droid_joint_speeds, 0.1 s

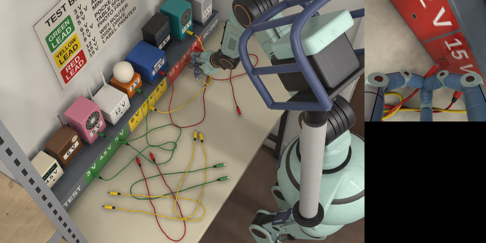R joints 20 44 116 -23 -30 71, 545 -170 27, 66 -7 -75, 28 -90 33, 2, tips 0 -10 133, 6 3 129, -7 6 133. Torso joints 287. Base. Camera -164 806 1541, 34 -41 -84, -83 -55 -7

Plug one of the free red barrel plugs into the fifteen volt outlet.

[-0.04, 0.01, -0.03, 0.05, -0.05, 0.01, 1.00, 0.000, 0.000, 0.000, 0.000, 0.000, 0.000, 0.000, 0.000, 0.000, 0.000, 0.000, 0.000, 0.00]
